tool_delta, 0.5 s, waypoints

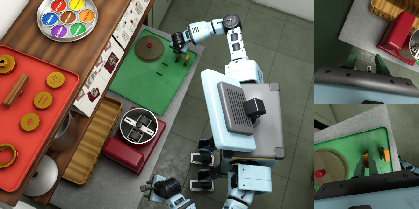R 191 1688 1057, 14 96 23, 88 -1 -48, 13. L -2 1477 170, -43 90 8, 20 1 98, 50. Base. Camera 1797, 3 93 38, 100 -3 0

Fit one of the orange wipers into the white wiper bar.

R487498403506500479487 L500500500 B500500500
